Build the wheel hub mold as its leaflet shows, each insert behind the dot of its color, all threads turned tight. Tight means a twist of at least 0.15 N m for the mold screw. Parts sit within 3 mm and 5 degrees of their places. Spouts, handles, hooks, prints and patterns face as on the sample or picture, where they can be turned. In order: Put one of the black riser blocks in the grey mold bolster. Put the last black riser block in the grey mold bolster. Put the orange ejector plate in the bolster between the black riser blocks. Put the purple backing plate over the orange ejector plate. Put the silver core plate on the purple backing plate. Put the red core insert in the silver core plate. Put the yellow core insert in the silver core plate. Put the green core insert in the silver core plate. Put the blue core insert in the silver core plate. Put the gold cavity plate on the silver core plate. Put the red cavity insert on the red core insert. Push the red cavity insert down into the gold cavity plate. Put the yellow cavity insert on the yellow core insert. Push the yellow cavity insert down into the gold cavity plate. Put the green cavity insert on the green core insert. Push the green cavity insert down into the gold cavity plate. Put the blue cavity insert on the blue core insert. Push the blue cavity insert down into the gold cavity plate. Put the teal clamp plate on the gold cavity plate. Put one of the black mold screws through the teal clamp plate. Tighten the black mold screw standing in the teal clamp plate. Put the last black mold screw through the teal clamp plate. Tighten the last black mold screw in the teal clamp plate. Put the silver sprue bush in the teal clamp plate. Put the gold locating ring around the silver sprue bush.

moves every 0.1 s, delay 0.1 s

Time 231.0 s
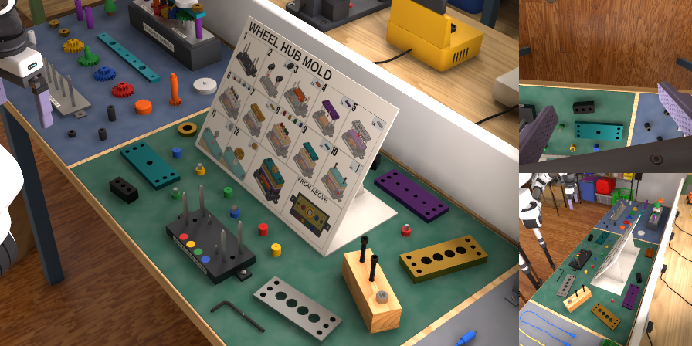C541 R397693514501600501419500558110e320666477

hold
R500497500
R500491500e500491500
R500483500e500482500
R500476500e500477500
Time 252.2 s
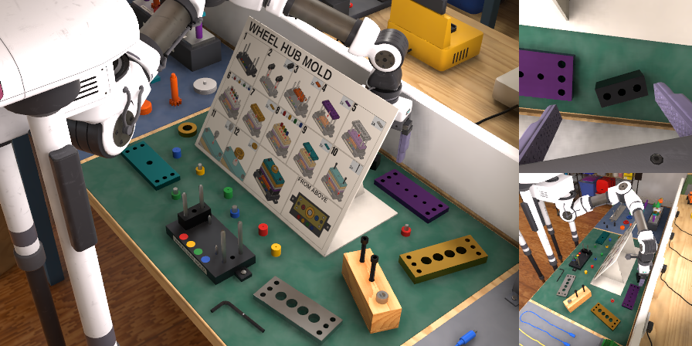C541 R561740547501600500416501554102e477652567

R500500500
hold
hold
R500503501500498500500
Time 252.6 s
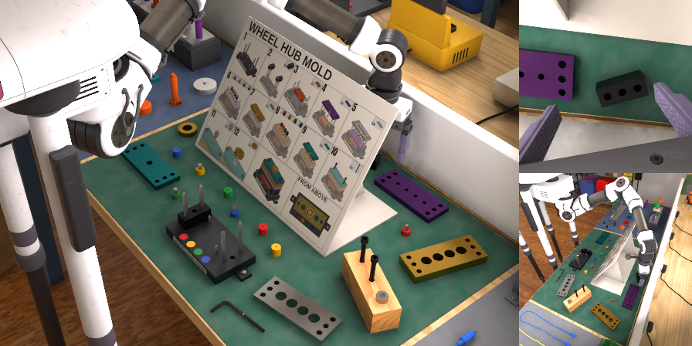C541 R561739547501600500416501554102e478647563

R500506501501496500500e500507504
R500512502501495499500e499515508
R500517502500496499500e499520510
R500517501500497500500e500520508
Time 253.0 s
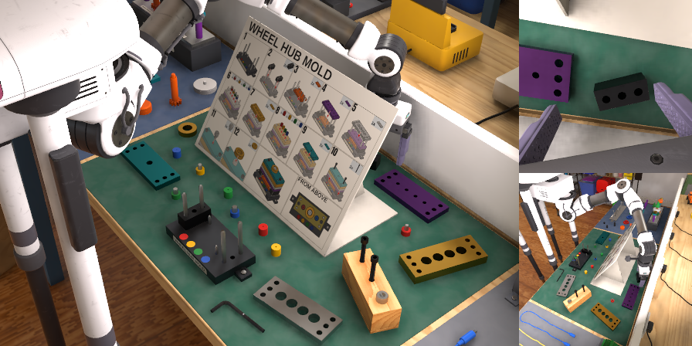C541 R561743548501600500413501549102e478650565

R501513500e501515505
R500508499500500500500e501509503
R500504500
R500504500500500500460
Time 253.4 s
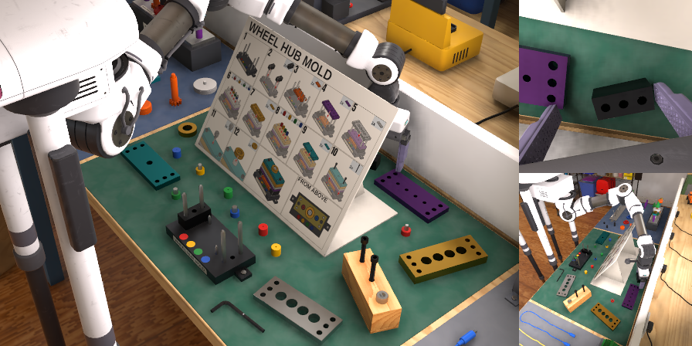C541 R561747548502600500412502548102e478656567

R500504500500500501460
R500503500501500501460
hold
R499504501500500501460
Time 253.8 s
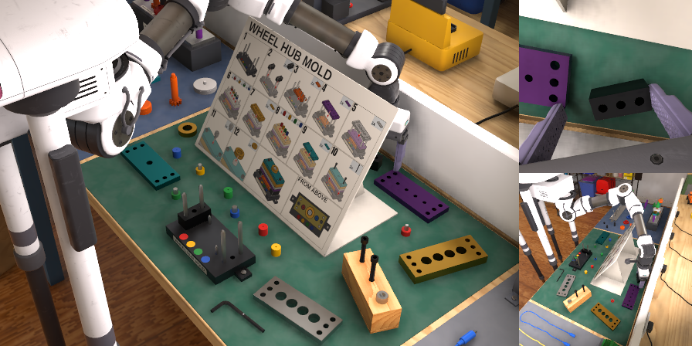C541 R561747548503600500412502548082e478656568

R498504501500500502460
R499503500501500502460
R499503500501500501490
R499504500500500501490
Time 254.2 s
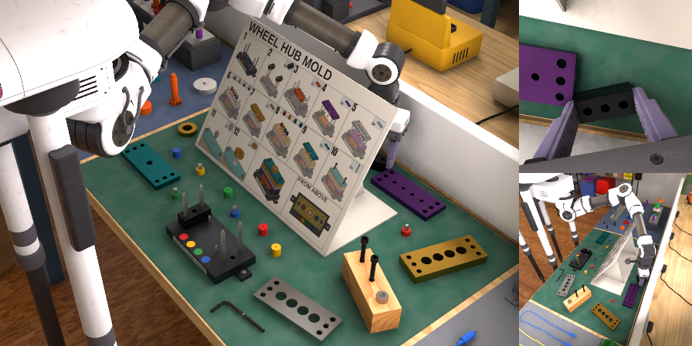C541 R561747548502600500412502548058e478656568

R499504500500500501490
hold
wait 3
R499497500
R499488500
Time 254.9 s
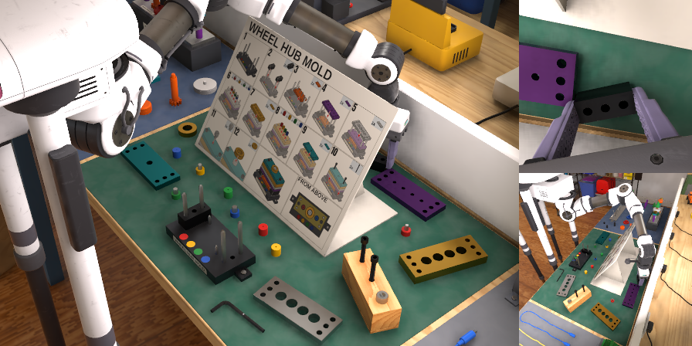C541 R561747548503600500412503548058e478656568

R500470500e494495502
R500455500e489499506
R500446501500496500500e490495504
R500444501500491501500e492494502
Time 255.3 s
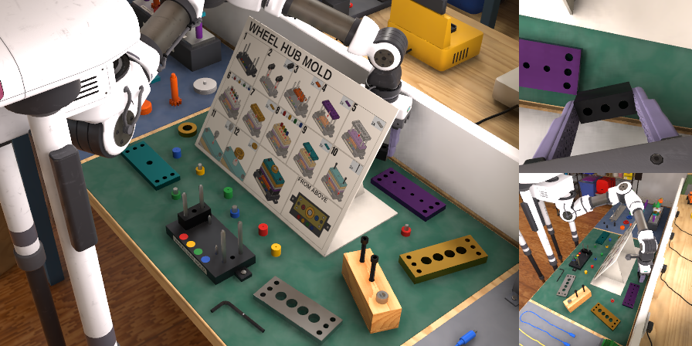C541 R561736548502600500412501548058e475655569

R501442500500490501500e495495501
R500442500501491500500e497494499
R500442501501492500500e499492497
R500442501500492500500e501490495
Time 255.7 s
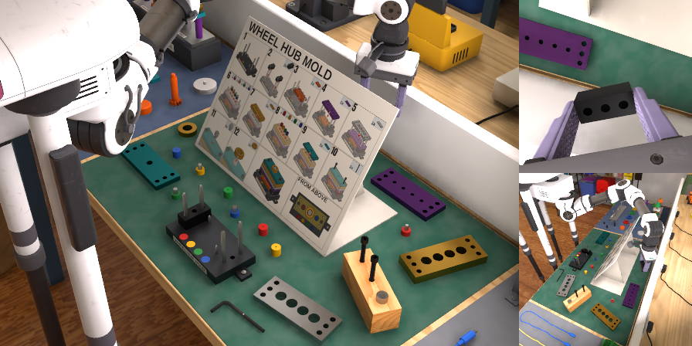C541 R561712548501600501407501536058e472652569

R499443500500491500500
R495444501500490501500
R485446503500489501500
R475452506500489500500e481482500
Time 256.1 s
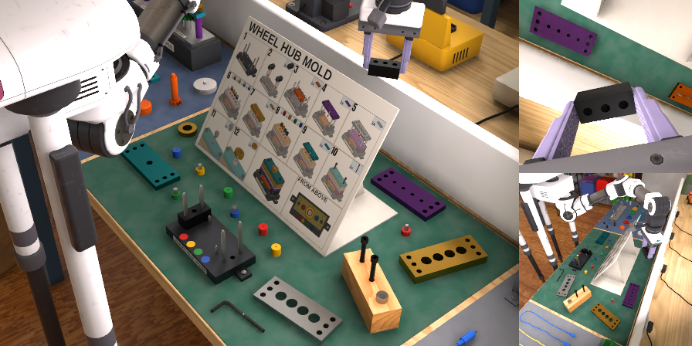C541 R560688548500600501403500524058e472645566

R462464509501489500500e469492510
R452476511500490500500
R446487512500491500500
R444495511500491500500
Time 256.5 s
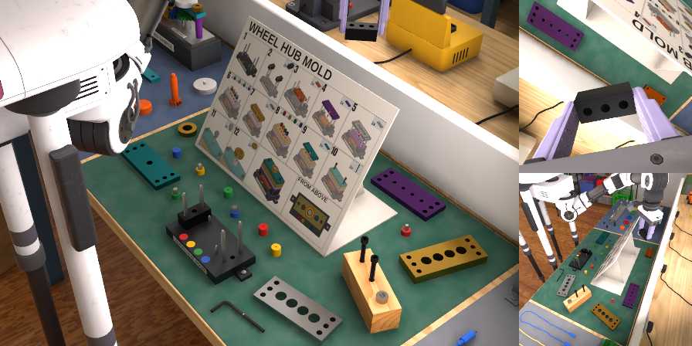C541 R545672551501600501400501508058e459639569

R447499510500492501500
R453500510499493501500
R465501508499495501500
R478501505500497500500
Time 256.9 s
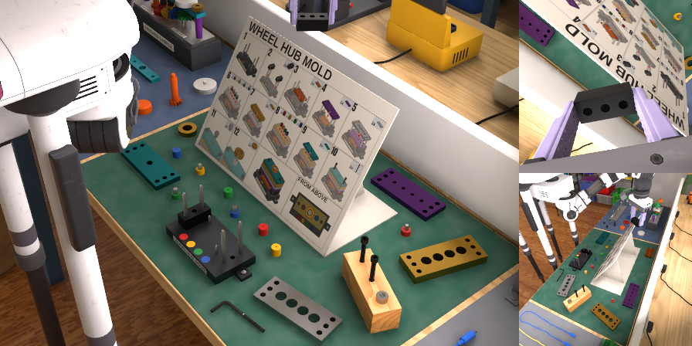C541 R523671556501600501400501496058e438639573

R490500501
R497500500
hold
hold
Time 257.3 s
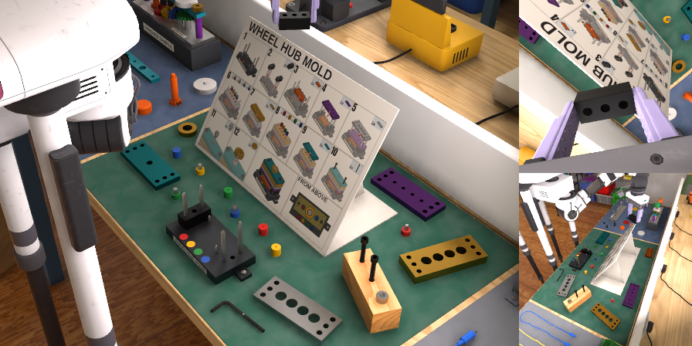C541 R517671557500600501400501493058e432639573

hold
B498497500
B496493500
B493488500
B491483500
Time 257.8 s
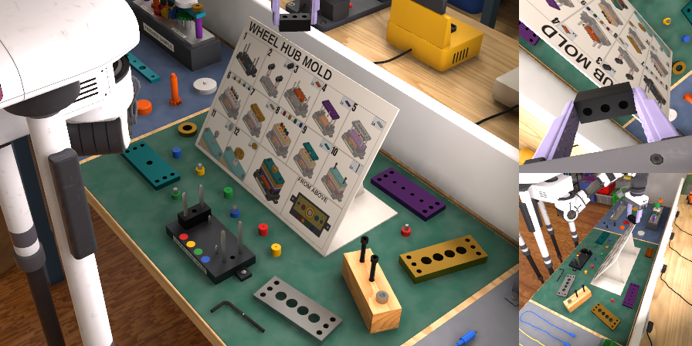C541 R518671554500600501400501493058e432639570

B488478500
B486473500
B484469500
B482466500
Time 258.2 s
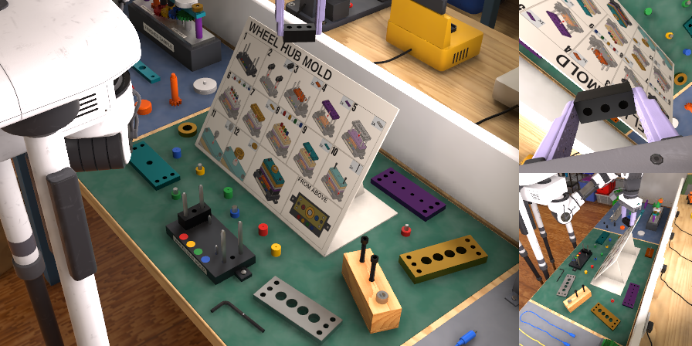C541 R519671544501600501400501493058e433639562

B480463500
B478461500
B477458500
B477457500
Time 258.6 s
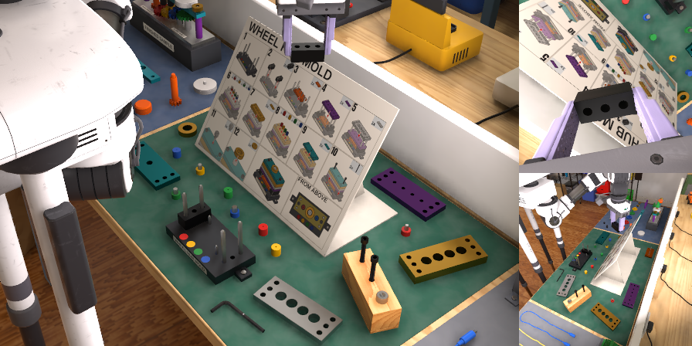C541 R522671526500600501400501493058e436639545

B477456500
B476456500
B476456500
B477457500
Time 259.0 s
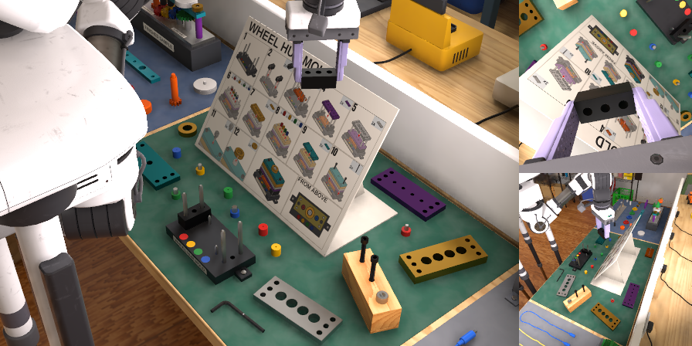C541 R525671505500600501400500493058e440639524

B478459500
B479461500
B480464500
B482467500
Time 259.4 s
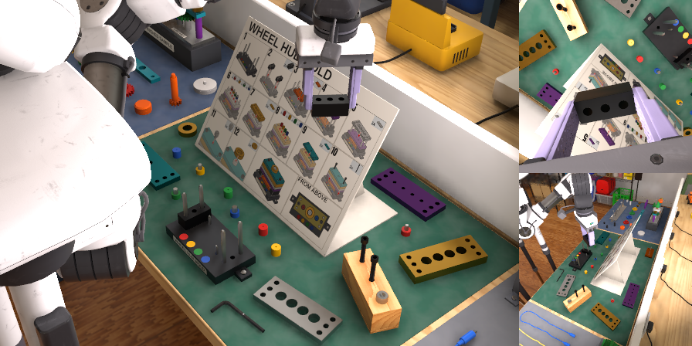C541 R528671485500600501400501493058e443639504

B484470500
B486474500
B489479500
B491484500
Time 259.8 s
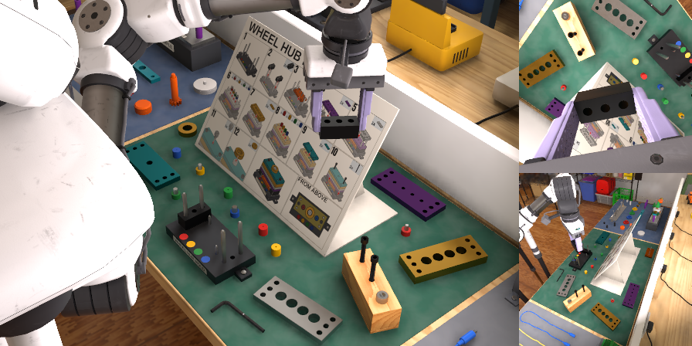C541 R531671472500600501400500493058e445639489

B494489500
B497494500
hold
hold
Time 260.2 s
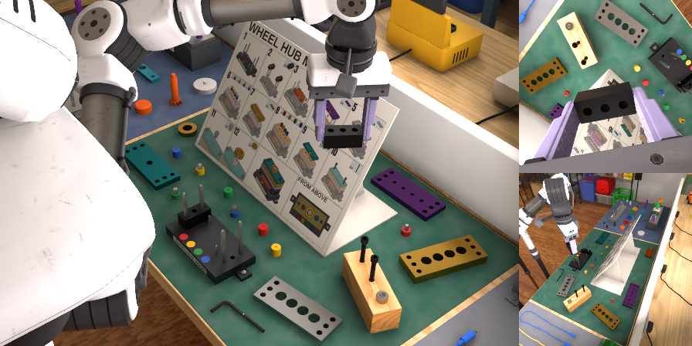C541 R531671467500600501400501493058e446639484

hold
hold
hold
R496503501500498500500
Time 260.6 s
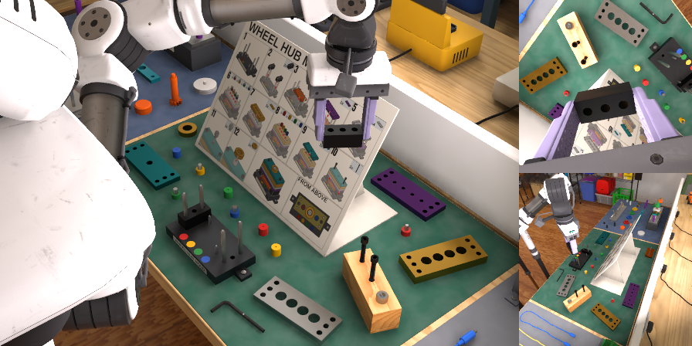C541 R531671467500600501400501493058e446639484

R491509502500496500500
R482517504500494500500
R474525505500491500500
R468531506500488500500
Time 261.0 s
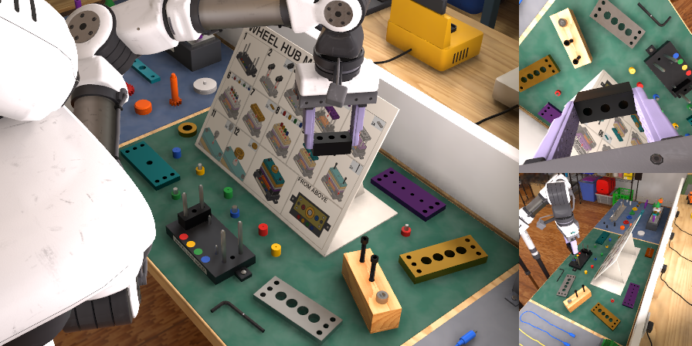C541 R526677468500600501401501487058e441641484

R464535507500486500500
R463536507499486500500
R463536507499486500500
R463536508500486500500
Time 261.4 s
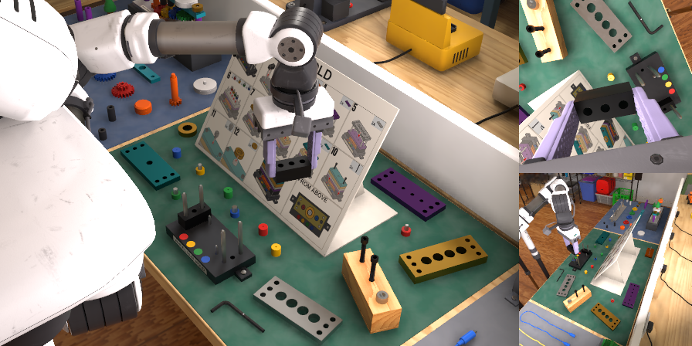C541 R511692472501600500406501467058e424648485

R463536507500486501500
R464536507500486501500e461516488
R465536507500487500500e462515485
R471533506500489499500e469515486
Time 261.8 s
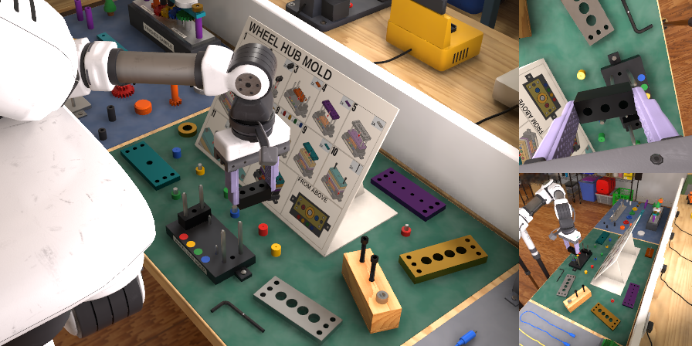C541 R495708475500600500414500448058e407655481

R480528504500492499500
R490522502501496499500
R497515501
R500507500
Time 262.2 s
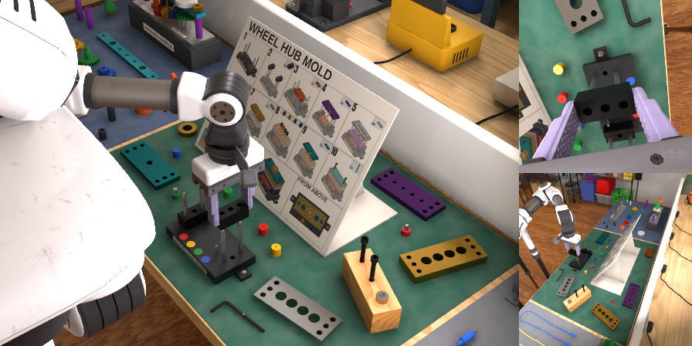C541 R488720476501600501420502440058e397662476

hold
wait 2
R500500500
R500502501
R500503501
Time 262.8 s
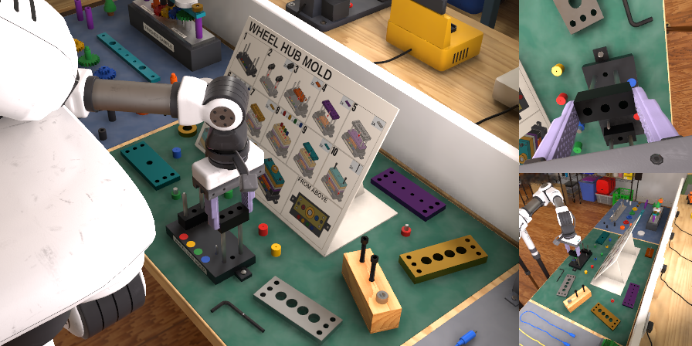C541 R488721477501600501420502440058e397662477

R500503501
R500504500
R500504500
R500504500
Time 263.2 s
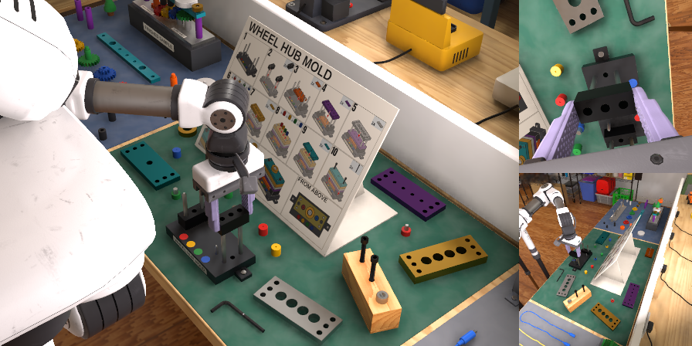C541 R488723477501600501420502440058e397663477

R500504500
R500503500
R500502499
hold
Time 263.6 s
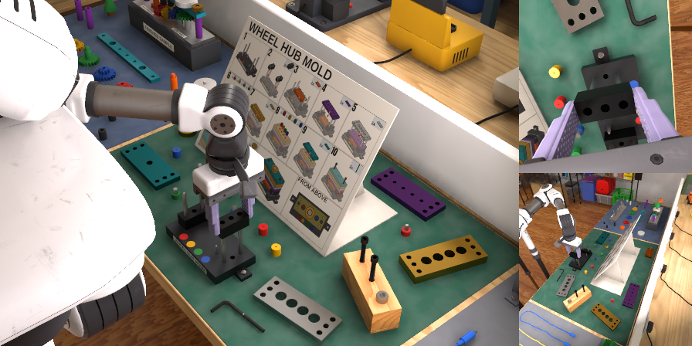C541 R488724477501600501420502440058e397664477

hold
hold
R500505500
R500510500
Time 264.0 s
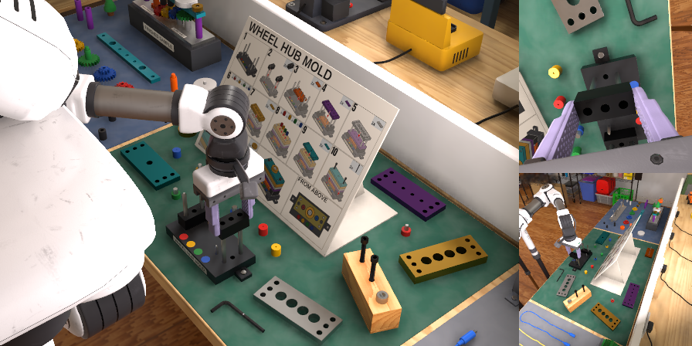C541 R488725477501600502420502440058e397664477

R500517499
R500522499
R500525500
R500525500
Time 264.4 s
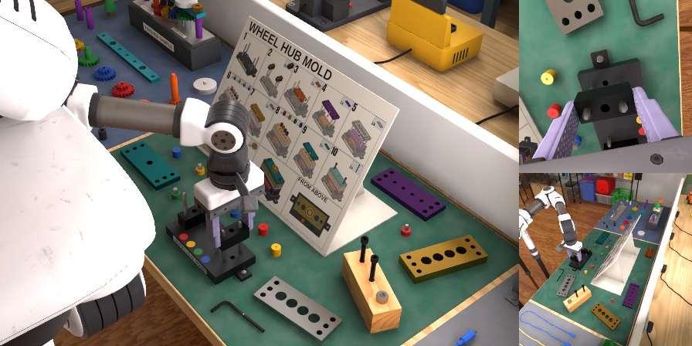C541 R488733477501600501420502440058e397667478

R500521500
R500515500
R500510500
R500506499
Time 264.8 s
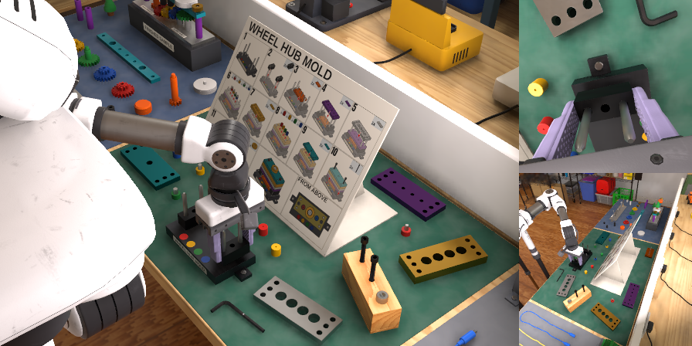C541 R488742477501600501420502440058e397672479

hold
hold
R500500500500500500513
hold
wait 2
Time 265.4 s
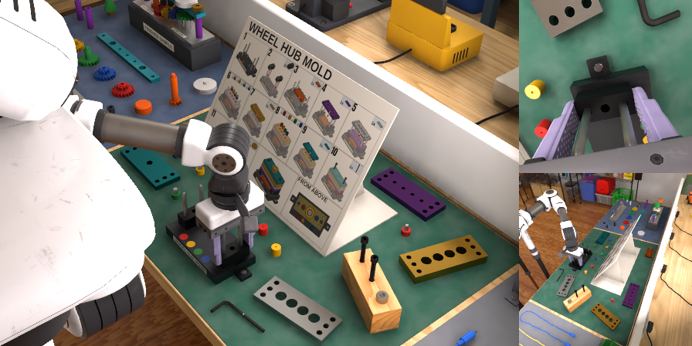C541 R488743477501600501420502440058e397673479

hold
hold
R500499500
R500494500
R500487500500500500511
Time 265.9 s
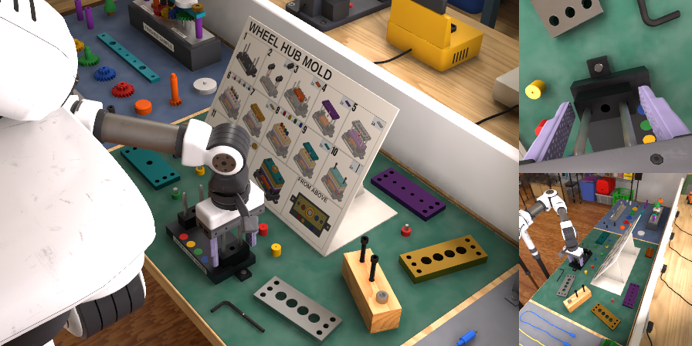C541 R488742477501600501420502440071e397673479

R500475500
R500463499499500499500
R500453499497499498500
R500449500497499498500
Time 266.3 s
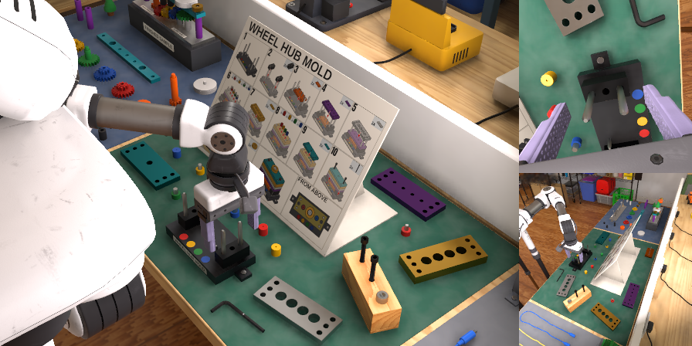C541 R488730477502600500420502440082e397668478

R500447500497500499500
R500447499496500499500
R500446500496500498500
R501446501496500498500
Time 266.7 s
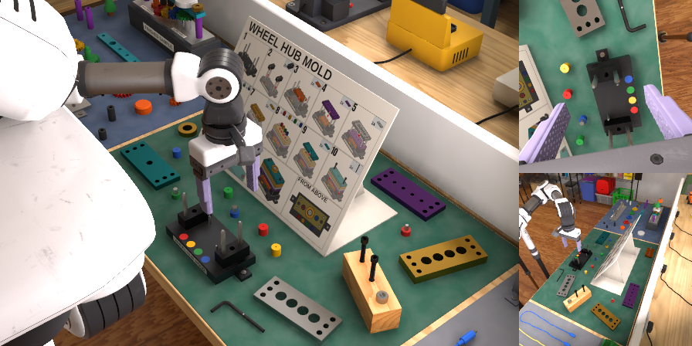C541 R488707476505600496420501440082e395659475

R504448505496500498500
R508450511496500498500
R515457521496499498500
R520465531495499497500
